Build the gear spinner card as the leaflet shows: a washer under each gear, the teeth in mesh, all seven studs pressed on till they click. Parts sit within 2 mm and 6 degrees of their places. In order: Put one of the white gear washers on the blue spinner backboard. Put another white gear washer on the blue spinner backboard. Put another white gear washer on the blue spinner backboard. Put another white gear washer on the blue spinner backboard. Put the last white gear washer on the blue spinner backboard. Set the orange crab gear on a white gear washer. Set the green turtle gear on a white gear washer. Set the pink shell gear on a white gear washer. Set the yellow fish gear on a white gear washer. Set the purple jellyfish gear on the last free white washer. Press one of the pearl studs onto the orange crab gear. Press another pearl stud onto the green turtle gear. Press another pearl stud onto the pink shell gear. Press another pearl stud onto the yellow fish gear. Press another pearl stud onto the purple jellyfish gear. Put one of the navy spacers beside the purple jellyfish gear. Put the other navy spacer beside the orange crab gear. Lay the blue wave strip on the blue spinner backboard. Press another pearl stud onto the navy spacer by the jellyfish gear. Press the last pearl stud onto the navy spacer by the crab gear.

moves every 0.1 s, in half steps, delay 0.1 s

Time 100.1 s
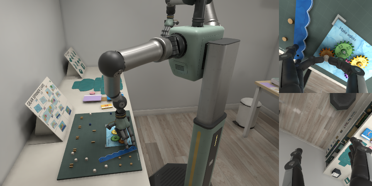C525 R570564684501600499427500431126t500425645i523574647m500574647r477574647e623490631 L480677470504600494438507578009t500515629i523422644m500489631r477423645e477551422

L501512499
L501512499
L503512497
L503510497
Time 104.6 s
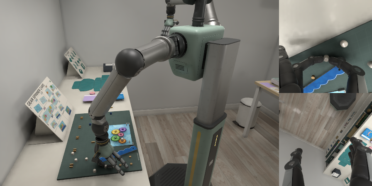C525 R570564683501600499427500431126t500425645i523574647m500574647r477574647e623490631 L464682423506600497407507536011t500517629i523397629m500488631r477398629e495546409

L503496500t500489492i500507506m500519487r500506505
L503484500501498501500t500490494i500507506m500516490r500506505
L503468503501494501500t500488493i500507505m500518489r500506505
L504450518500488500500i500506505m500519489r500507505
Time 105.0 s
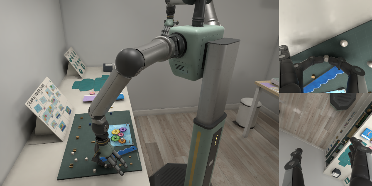C525 R569564683501600499427500431126t500425645i523574647m500574647r477574647e623490631 L464680423506600498407506535009t500516629i523404635m500489630r477404634e498544407

L507442541500482500500t500487492i500505504m500519488r500507504
L511454569500478500500i500506504r500507504e514500494
L512474593500474500500i500503502r500507504
L514488606501474499500r500506504
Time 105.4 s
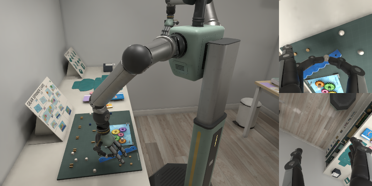C525 R570564683501600499427500431126t500425645i523574647m500574647r477574647e622490631 L465671432506600498403506523009t500516629i523410639m500490631r477412639e501542406

L514496609501474499500r500506503
L514500612500472500500r500507503
L516500606500472500500
L515500596501476499500
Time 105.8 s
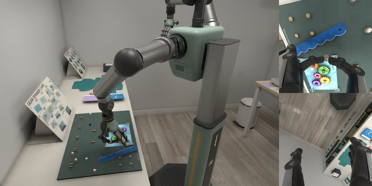C525 R569564683501600499427500431126t500425645i523574647m500574647r477574647e622490630 L468669459507600500400507501009t500516629i523414642m500490631r477420644e489548412

L513500583503478500500
L509504562501484501500
L507506541500490500500
L506506520500494500500
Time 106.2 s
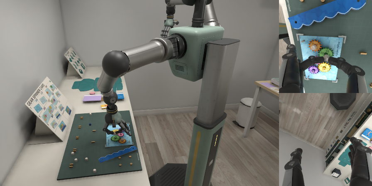C525 R570564684501600499427500431126t500425645i523574647m500574647r477574647e622490630 L470670475507600501401507486009t500516629i523414642m500490631r477422644e479551420

L503504506
L501502499
hold
hold
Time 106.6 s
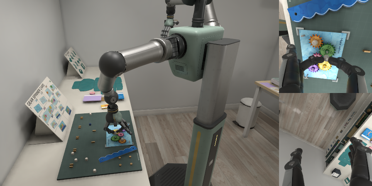C525 R570564683501600499427500431126t500425645i523574647m500574647r477574647e623490630 L470671477507600501401507484009t500516629i523414642m500490631r477422644e479551420

hold
L503514500
L501526499
L501524499
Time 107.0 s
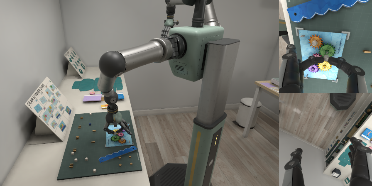C525 R570564683501600499427500431126t500425645i523574647m500574647r477574647e622490630 L470673477507600501401507484009t500516629i523414642m500490631r477422644e478551421

L501514499
L503508500
L503506500
hold
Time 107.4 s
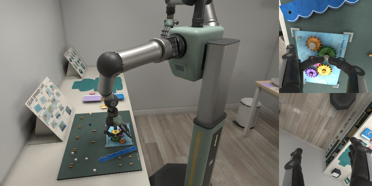C525 R570564683501600499427500431126t500425645i523574647m500574647r477574647e622490630 L470677477507600501401507485009t500516629i523414642m500490631r477422644e476552423

hold
hold
L503504500
L503508500
L503510500
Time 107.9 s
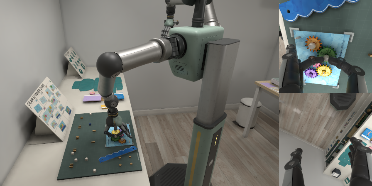C525 R570564683501600499427500431126t500425645i523574647m500574647r477574647e622490630 L470678477507600501401507485009t500516629i523414642m500489630r477422644e475553424

L503514500
hold
hold
L503504500t500490495i500498499m500515492
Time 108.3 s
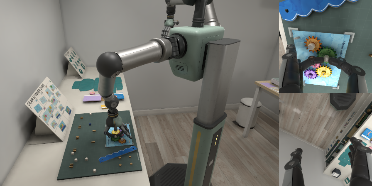C525 R570564684501600499427500431126t500425645i523574647m500574647r477574647e622490630 L470678477506600501401506485010t500516628i523414642m500489629r477422644e475553424

L503498500t500497499i500499500m500506498
Lt500501500m500501500
Lm500499500
Lt500501500
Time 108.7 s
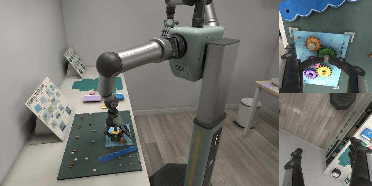C525 R570564683501600499427500431126t500425645i523574647m500574647r477574647e622490630 L470678477507600501401507485011t500517629i523414642m500489630r477422644e475553424

L501496499t500501500m500498500
L500486497500498500500t500503500i500497498m500495500r500497499
L497476492500494500500t500507500i500493495m500491500r500490495
L481478473500488500500t500505500i500491494m500492501r500487493
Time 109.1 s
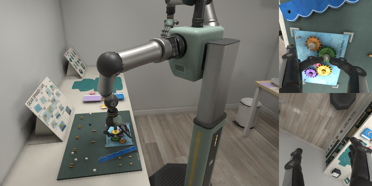C525 R570564684501600499427500431126t500425645i523574647m500574647r477574647e622490630 L469675476507600501402507483018t500520629i523413641m500485630r477418643e477552422

L466484452500480500500t500503500i500487490r500486492
L450490434500474500500r500489492
L441496423500470500500i500494495r500490493
L437500419500468500500t500500501i500495496m500499500r500492494
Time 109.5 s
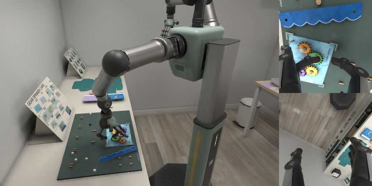C525 R570564683501600499427500431126t500425645i523574647m500574647r477574647e622490630 L459673463507600503407507465026t500523628i523405635m500480631r477403633e483549417

Re496500501 L437500419500466500500r500495496e518498487
L437498419499466501500e510502490
L438500420499468501500i500496496e501502499
L447504428499472501500i500496497r500497497e493504504
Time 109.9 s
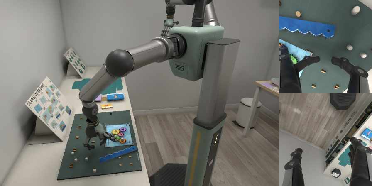C525 R570564683501600499427500431126t500425645i523574647m500574647r477574647e623490631 L445674445506600504418507443027t500523629i523401632m500479631r477400632e486548415

L453510440499474501500
L467514459501482501500
L483516475500488500500
L493510487499494501500
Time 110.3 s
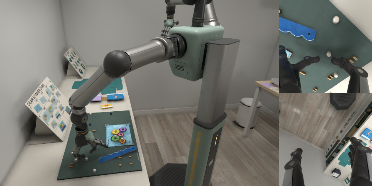C525 R569564683501600499427500431126t500425645i523574647m500574647r477574647e623490631 L437677436506600505428508431027t500523629i523398629m500479631r477400631e483550417

hold
hold
hold
L500508503t500498500m500502500r500498498
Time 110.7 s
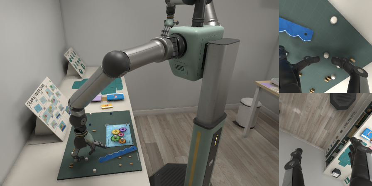C525 R570564683501600499427500431126t500425645i523574647m500574647r477574647e623490631 L437677435505600505428507431027t500523629i523397629m500479631r477400631e482550417

L497518503t500495500m500505500
L499522501
L503518500t500496500m500505500
Lt500497500m500505500r500497497
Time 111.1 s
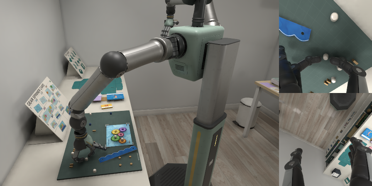C525 R569564683501600499427500431126t500425645i523574647m500574647r477574647e623490631 L436682435505600505428507431018t500519629i523397629m500484631r477401632e479551420

L504500501t500497500m500505500
Lt500496499m500505500
L503498500t500496499m500505500
Lt500499498m500503498
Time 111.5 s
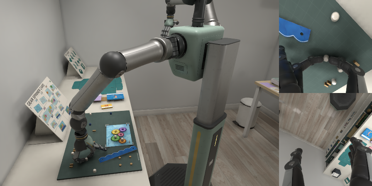C525 R570564683501600499427500431126t500425645i523574647m500574647r477574647e623490631 L436682436505600505428507431011t500516629i523397629m500488631r477401632e479551420

Lt500498498i500503503m500505497r500498498
L503496500t500497498i500505504m500506497r500499499
L503484500r500500499
L506468503500502500500r500499499
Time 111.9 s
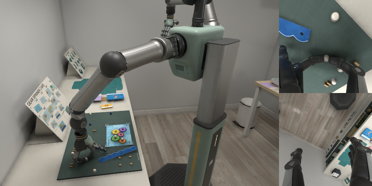C525 R569564683501600499427500431126t500425645i523574647m500574647r477574647e623490631 L436681435505600504428507431010t500516629i523402633m500489631r477403634e480551419

L514450514500508500500t500496498i500503503m500506497r500499499
L527442529500512500500t500495498i500504503m500507496
L546452553500516500500m500508496r500499499
L560472573500518500500t500494497i500502501m500509495r500499499
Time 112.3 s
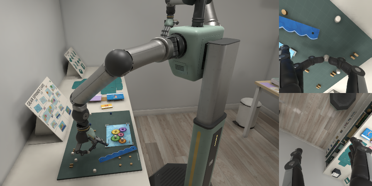C525 R570564683501600500427500431126t500425645i523574647m500574647r477574647e623490631 L442671442505600504422507437009t500516629i523406636m500489631r477405636e487547414

L567488583500518500500i500503502m500510494r500499499
L569496584501520499500t500493497i500504502m500511494e494504503
L571498584501520499500i500504503m500512493r500498499e489512506
L570498583500518500500
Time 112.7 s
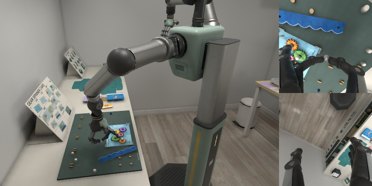C525 R569564684501600499427500431126t500425645i523574647m500574647r477574647e623490631 L456669460506600503414507449009t500515629i523410638m500489631r477407638e487547414

L571498584500518500500t500492496i500503502m500514491r500499499
L571498584501520499500
L563500576501518499500t500491496i500503502m500516490r500502501
L556502563500514500500t500491495i500503502m500516489r500504502
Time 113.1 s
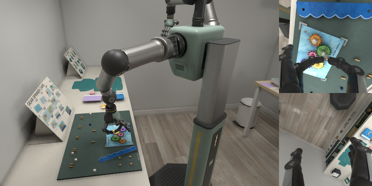C525 R570564684501600499427500431126t500425645i523574647m500574647r477574647e623490631 L471669478506600502408507462008t500515629i523413640m500489631r477407637e479550420

L541506546500510500500i500503502m500517488r500505503
L529508531501508499500t500491495m500518487r500506504
L516506515t500490495i500502501m500519487r500507504
L506502503m500520486
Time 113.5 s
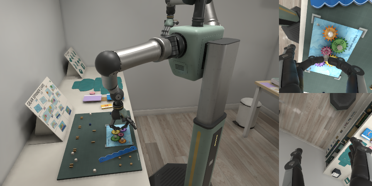C525 R570564684501600499427500431126t500425645i523574647m500574647r477574647e623490631 L477671486507600502406507467008t500514628i523416642m500489631r477414641e473552426

L501500499
Lt500489494i500503501m500521484r500504502
hold
Li500504502r500504502
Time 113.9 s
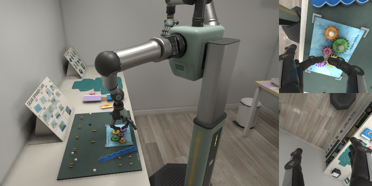C525 R570564683501600499427500431126t500425645i523574647m500574647r477574647e623490631 L477671485507600502406507467008t500514628i523419644m500489632r477419644e473552426

L500502500
L500514500504500490500
L500526497507500482500
L500522497506500486500t500490496i500501500m500522483r500501500
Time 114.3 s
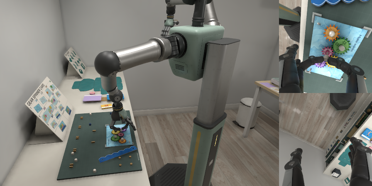C525 R570564684501600499427500431126t500425645i523574647m500574647r477574647e623490631 L477674486514599505407515467007t500514628i523421645m500489632r477421645e472553427

L500514497
L501508499
L503506500
hold
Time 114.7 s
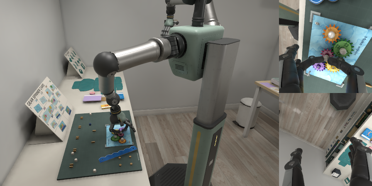C525 R570564683501600499427500431126t500425645i523574647m500574647r477574647e623490631 L477677485516599506407517468007t500514628i523422645m500489632r477422645e471553428

hold
hold
L503504500
L503510500
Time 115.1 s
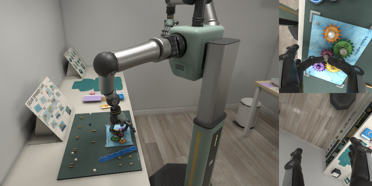C525 R570564683501600499427500431126t500425645i523574647m500574647r477574647e623490631 L477677485516599506407517468008t500514628i523422645m500489632r477422645e471554428

L503512500
L503512500
L503512497
hold
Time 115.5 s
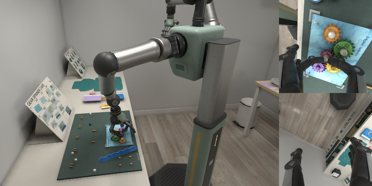C525 R570564684501600499427500431126t500425645i523574647m500574647r477574647e623490631 L477678486516599506407517468008t500514628i523422645m500489631r477422645e471554429

Lt500488494m500521487
hold
Lt500491496m500516491
L501504499t500497499m500506498
L501500499t500501500m500501500
L503500500m500499500
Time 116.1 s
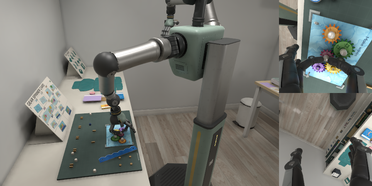C525 R570564684501600499427500431126t500425645i523574647m500574647r477574647e623490631 L477678485516599506407517468009t500515628i523422645m500488631r477422645e471554428

Lt500501500
L504500499t500501500m500498500
L503496497t500504500m500496500
L500486497t500509502i500492496m500491500r500492496
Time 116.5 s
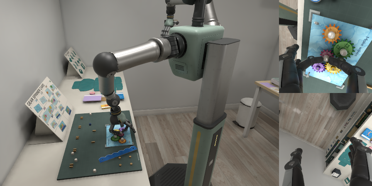C525 R570564683501600499427500431126t500425645i523574647m500574647r477574647e623490631 L477678485516599506407517468013t500517628i523422645m500486631r477422645e471554428

L496478496500502500500t500509501i500484491r500486493
L476478482500504503500t500505500i500484490r500486492
L453484468500506503500t500501500i500485490m500498500r500487491
L435492455499508501500t500499500r500489491
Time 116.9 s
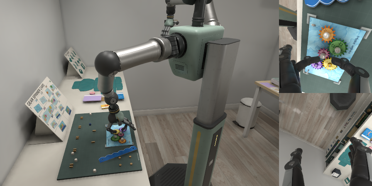C525 R570564684501600499427500431126t500425645i523574647m500574647r477574647e623490631 L471674482515599505406516470027t500524629i523405635m500479631r477407636e474552425

L422498448499510504500i500493495r500491493
L419500446499510504500i500497497e508500494
L417500444499510504500r500497498e504504499
L417498444497510506500i500498498e497504503
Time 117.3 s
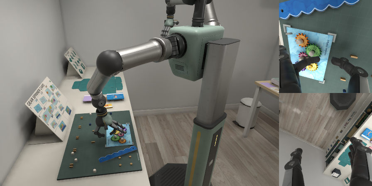C525 R570564683501600499427500431126t500425645i523574647m500574647r477574647e623490630 L453674470513599504404514477027t500523629i523400632m500479631r477398629e476551423

L420498444497510506500
L417498444499510504500i500496496
L417498444499510504500
L419498446497510506500i500497497
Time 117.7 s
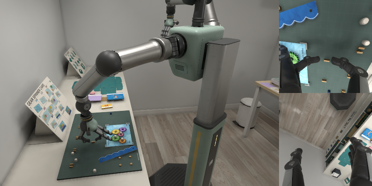C525 R570564683501600499427500431126t500425645i523574647m500574647r477574647e623490631 L435673458511599502402511485027t500523629i523400632m500479631r477397629e474552425

L420500444497510506500
L430504451499510504500
L440510461499508504500
L457514472499506504500
